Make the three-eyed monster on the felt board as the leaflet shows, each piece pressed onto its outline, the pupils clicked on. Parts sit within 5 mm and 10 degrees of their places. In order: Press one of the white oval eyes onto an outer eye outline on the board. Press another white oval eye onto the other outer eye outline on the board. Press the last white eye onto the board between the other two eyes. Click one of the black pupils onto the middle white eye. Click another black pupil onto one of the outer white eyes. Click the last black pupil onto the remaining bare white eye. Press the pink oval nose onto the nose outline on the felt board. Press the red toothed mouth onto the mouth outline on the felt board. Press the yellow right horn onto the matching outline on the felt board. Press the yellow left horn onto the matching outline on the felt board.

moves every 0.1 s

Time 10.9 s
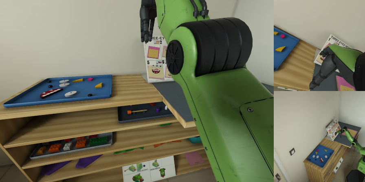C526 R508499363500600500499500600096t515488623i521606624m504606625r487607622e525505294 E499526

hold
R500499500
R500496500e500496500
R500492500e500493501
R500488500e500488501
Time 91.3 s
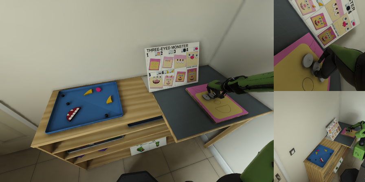C546 R627628369535593511472499596018t513522624i515567625m506543575r490540566e608534290 E493546

R504494496503496505500t506504500i500507501
R504486497505495506500t506504500
R499480497506495506500i500499500
R485475501508495505500t498499500
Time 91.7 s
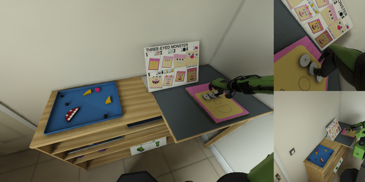C546 R626622367526595519466490594016t519526624i515572625m506543575r490540566e612534281 E493546

R471473507509495504500t497497500
R459476509509496502500t497497500
R452482505508497501500
R447488497507498500500
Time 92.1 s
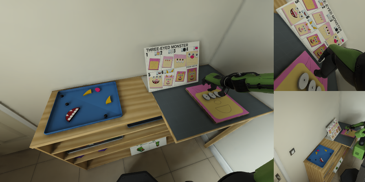C546 R608614370523592532462479590019t516524624i515571625m506543575r490540566e614530276 E493546

R447492490507499499500
R448497482506500498500
R452501476504501498500
R459505469503502496500
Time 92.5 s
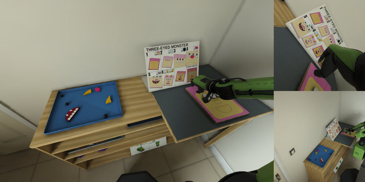C546 R588612363526589538462473588019t515523624i515571625m506543575r490540566e614528275 E493546

R467508464502503495500
R480513461501505493500
R493516459499507491500
R502518457498508489500
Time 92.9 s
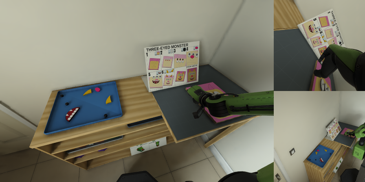C546 R581617346539585537466476591019t515523624i515571625m506543575r490540566e616532273 E493546

R507517458497508489500
R509513464497507490500
R508508474497506493500
R505505486498503496500
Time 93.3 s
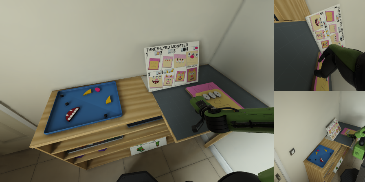C546 R585621333552580530472483594019t515523624i515571625m506543575r490540566e620541268 E493546

hold
hold
hold
hold
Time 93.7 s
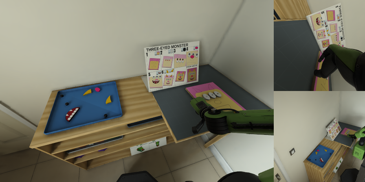C546 R585622333552580530472484594019t515523624i515571625m506543575r490540566e621543267 E493546

hold
R500495500e498490505
R500488500e498483505
R499479500e499479501
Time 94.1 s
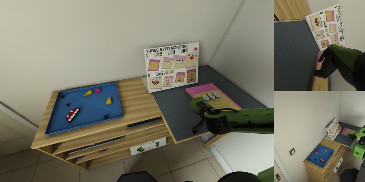C546 R585622333552580529472484595019t515523624i515571625m506543575r490540566e620542268 E493546

R500474500e501480497
R500469500e502480495
R500472500e501479497
R500473500e501478499
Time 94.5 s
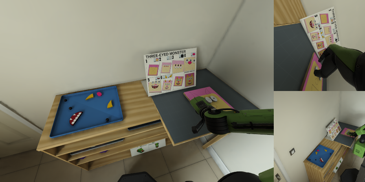C546 R585621333552580530472483594019t515523624i515571625m506543575r490540566e621542267 E493546

R501476500e500477500
R501478500e499475502
R501485499e497476506
R500493500e498486505
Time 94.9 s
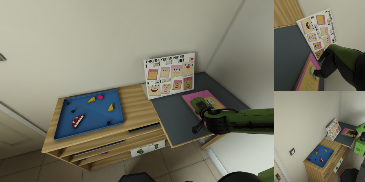C546 R585622333552580529472484595019t515523624i515571625m506543575r490540566e620542268 E493546

Re499496502
hold
hold
hold
hold
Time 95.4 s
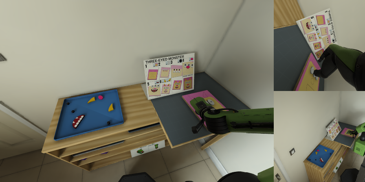C546 R585622333552580529472484595019t515523624i515571625m506543575r490540566e620541268 E493546

B500500505
B500500513
B500500524
B500500534
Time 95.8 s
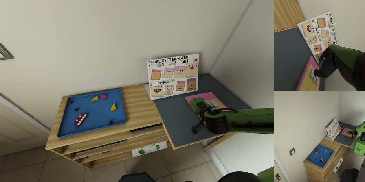C546 R585622333552580529472484595019t515523624i515571625m506543575r490540566e621542267 E493546

R499499501 B500500543
B500500551
B500500559
R499500500 B500500566
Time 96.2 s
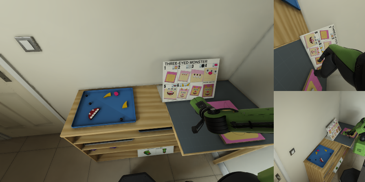C546 R585622333552580529472484595019t515523624i515571625m506543575r490540566e620541268 E493546

B500500572
B500500577
R499500500 B500500581
B500500584
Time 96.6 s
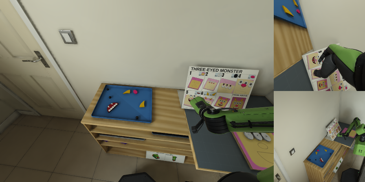C546 R585622333552580529472484595019t515523624i515571625m506543575r490540566e621540266 E493546

B500500586
R499500500 B500500587
B500500586
B500500585
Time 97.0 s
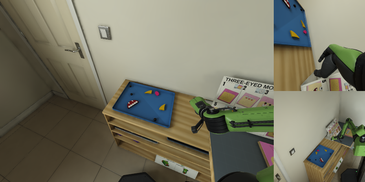C546 R585622333552580529472484595019t515523624i515571625m506543575r490540566e621540266 E493546

B500500583
B500500579
B500500574
B500500568
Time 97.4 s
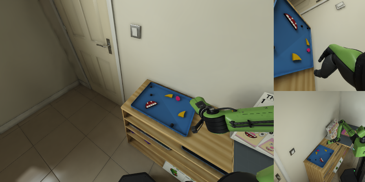C546 R585622333552580529472484595019t515523624i515571625m506543575r490540566e620540267 E493546

B500500562
B500500554
B500500546
R501499499 B500500537
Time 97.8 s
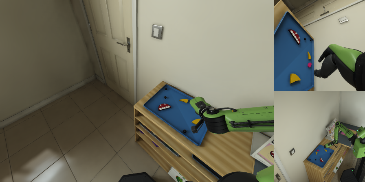C546 R585622333552580529472484595019t515523624i515571625m506543575r490540566e620540268 E493546

B500500528
B500500518
B500500509
R500500500
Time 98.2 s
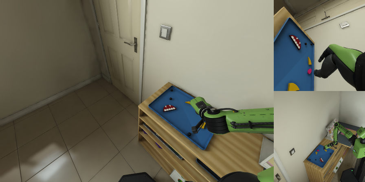C546 R585622333552580529472484595019t515523624i515571625m506543575r490540566e620541268 E493546

hold
hold
hold
R500500500
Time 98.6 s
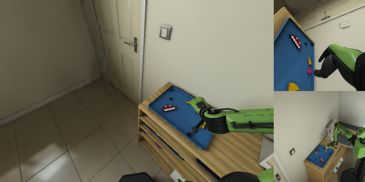C546 R585622333552580529472484595019t515523624i515571625m506543575r490540566e620542268 E493546

hold
hold
hold
hold
R497507494498499501500
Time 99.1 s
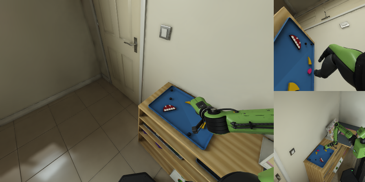C546 R585622333552580529472484595019t515523624i515571625m506543575r490540566e620542268 E493546

R494515487495497501500
R491526477491494502500
R489533469488493503500
R488536465487492504500
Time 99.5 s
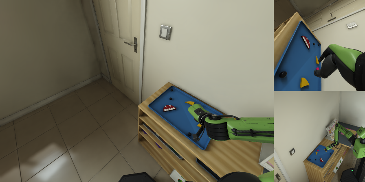C546 R582632324548585523466493594019t515523624i515571625m506543575r490540566e623549263 E493546

R489535465488492503500
R492529471490494503500
R495521479493496502500
R497511490496498501500
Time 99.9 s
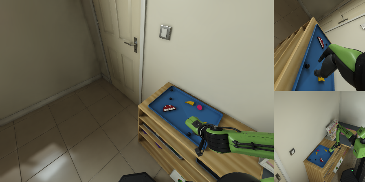C546 R579643313543589516458504591019t515523624i515571625m506543575r490540566e624557255 E493546

hold
hold
hold
R500503500499499502500
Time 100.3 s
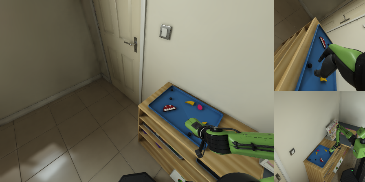C546 R578644311542589514457506590019t515523624i515571625m506543575r490540566e624556256 E493546

R500508500499497504500
R499514500498496506500
R500517500499496507500
R500516500499496506500
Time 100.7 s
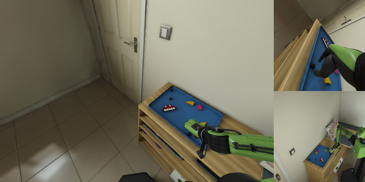C546 R578649311536592514453505588019t515523624i515571625m506543575r490540566e625560252 E493546

R501514500500497505500
R500512500501497504500
R500510500502498504500
hold
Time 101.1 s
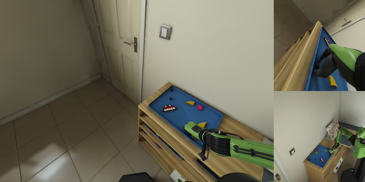C546 R578654311529594517448500586019t515523624i515571625m506543575r490540566e625566245 E493546

hold
Ri500499500
hold
Rt500503500i500496500
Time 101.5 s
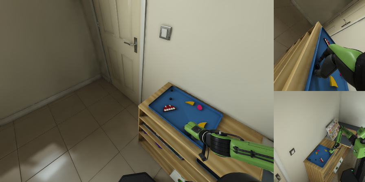C546 R578655311528594517448500586019t515523624i515570625m506543574r490540566e625567244 E493546

R502502500t500504500i500495500
hold
R503501500499501499500t501504500i501494500
Ri501493500
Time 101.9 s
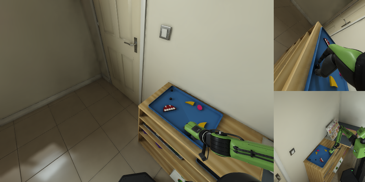C546 R578655311528594517448500586014t514527624i515568626m506543574r490540566e625567244 E493546

Rt501503501i501493500
Rt500503500i501492499
Rt500504500i501491499
Rt500505500i501491499
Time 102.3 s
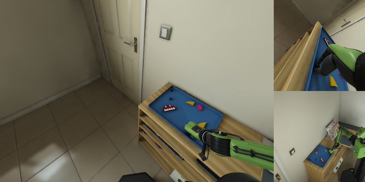C546 R578655312528594517449500586007t515531624i515562626m506543575r490540566e625567245 E493546

hold
Rt500503499i501494498m500500499r500500499
Rt501505498i502492497m500500497r500500497
Ri501493497
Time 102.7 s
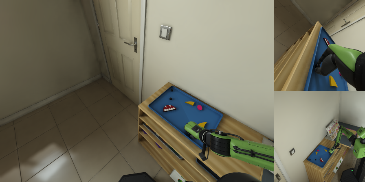C546 R578655311528594517449500586006t515531624i516561626m506543573r490540564e625567245 E493546

Rt501508498i501491498m500500497r500500497
R501500499m500500497r500500497
R501495500499501497500
R501488501499503495500m500500497r500501498
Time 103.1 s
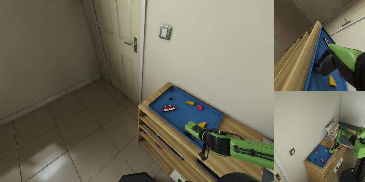C546 R578654311529594516449501586005t515531624i515560626m506544570r490540561e625566246 E493546

R500479503501507493500t501507499i501493498m500500497r500501498
R500472504504510492500t501506499i501494499
R504471505506513493500m500500499
R510475507508515495500t501507498i501494498
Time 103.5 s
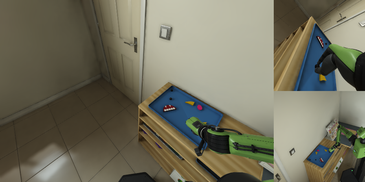C546 R580643313542590516463501593006t515531625i516560627m506544567r490541559e625561252 E493546

R515482507509517497500m500500501r500500501
R517488506508518499500
R517493505507519500500
R517496507506519500500
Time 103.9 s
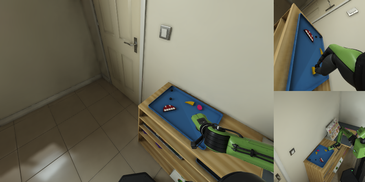C546 R587638315547587513489491599006t515531625i516560626m506544568r490541560e624572243 E493546

R515499507505519501500i501493498
R515499509504519501500t501507498m500500499r500500499
R514499511502519501500t501508498i501492498
R514499512501519501500r500501499
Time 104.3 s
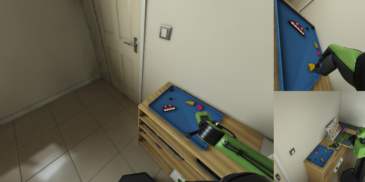C546 R592639319547588504516487598006t515531625i516560626m506544567r490541560e616594236 E493546

R513498513501519502500m500500499
R514497513500519503500t501507498i501493498
R513497513499519503500
R513497513498519503500t501506498i501494498
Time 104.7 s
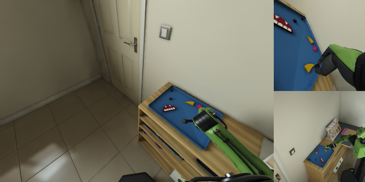C546 R597638323543590491542489590006t515531624i516560626m506544567r490542559e606608242 E493546

R513497513498519504500t501506499m500500501
R512497512498518504500r500499501
R509497510498514503500
R507497507498509502500
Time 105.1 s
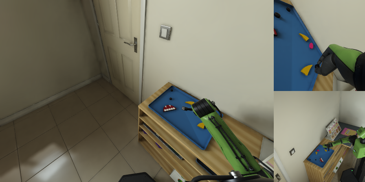C546 R601637328534592479562495578006t515531625i516560626m506544568r490541560e599614252 E493546

R504498503499505501500
hold
hold
hold
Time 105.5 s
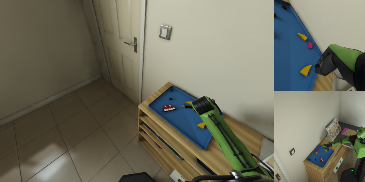C546 R602637328533592478564495576006t515531625i516560626m506544568r490541560e598614255 E493546

B500500495
B500500487
Rt502507498 B500500477
B500500468
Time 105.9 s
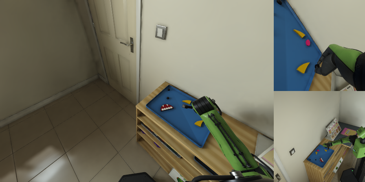C546 R602637328533592478564495576006t516531625i516560626m506544568r490541560e598614256 E493546

R500500499 B500500458
B500500449
B500500442
R501500499 B500500435
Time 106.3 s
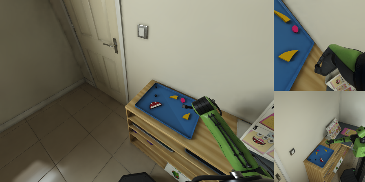C546 R602637328533592478564495576006t516531625i516560626m506544568r490541560e598614257 E493546

B500500429
B500500424
B500500420
R500499500500500500500 B500500416
